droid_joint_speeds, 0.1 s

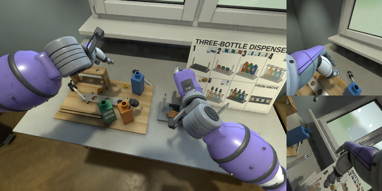R joints 34 36 -43 128 -32 -62 36, 502 -133 185, 68 -27 -68, 73 39 57, 70, tips 15 -12 123, 15 104 124, 6 44 74, -10 40 66. L joints 67 50 -52 125 20 -83 118, 546 158 243, 45 -45 -78, -70 -71 0, 7, tips 15 -31 124, 16 -63 126, 6 -44 74, -10 -40 66. Torso joints 457. Base. Head 3 54. Camera 147 3 573, 58 3 -81, 5 -100 0

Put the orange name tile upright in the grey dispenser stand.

[-0.05, -0.50, -0.12, 0.08, -0.09, -0.92, -0.31, 0.44, 0.000, 0.036, -0.008, 0.000, -0.039, -0.004, 0.000, 0.000, 0.000, 0.000, 0.000, 0.000, 0.00, 0.00, 0.00, 0.00, 0.00, 0.00, 0.00, 0.93, 0.000, 0.000, 0.000, 0.000, 0.000, 0.000, 0.000, 0.000, 0.000, 0.000, 0.000, 0.000, 0.000, 0.000, 0.000, 0.00, 0.00, 0.00]
